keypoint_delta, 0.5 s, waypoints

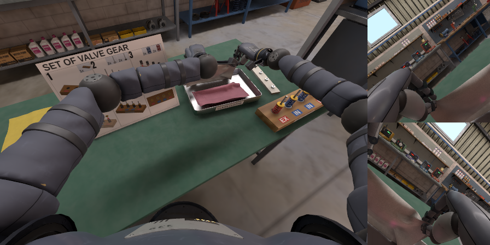R 247 423 663, -23 85 47, -38 -53 76, 0, tips 15 34 124, 20 49 125, 4 49 125, -12 47 122, -28 49 110. L 57 394 603, -8 85 52, 12 52 -84, 0, tips 16 -34 124, 22 -48 125, 5 -46 125, -12 -47 121, -28 -49 109. Base. Head 0 55. Camera 539, 0 82 57, 100 0 0

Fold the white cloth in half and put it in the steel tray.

R504503491500502497500502498t502515495i500490496m500496498r500500500l500500500 L503504491501500499501500499t501485495i498510496m500503497r500500500l500500500 B500500500 E501500
